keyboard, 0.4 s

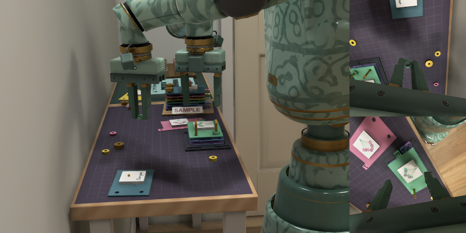R 51 311 1114, 0 100 -1, 94 0 -33, 66. L -89 304 1008, 0 100 0, -93 0 36, 16. Base. Camera 406, -1 30 95, 100 5 0

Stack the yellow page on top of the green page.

R> a37 r1 w83 e16 L> d76 r5 w29 q1 x4
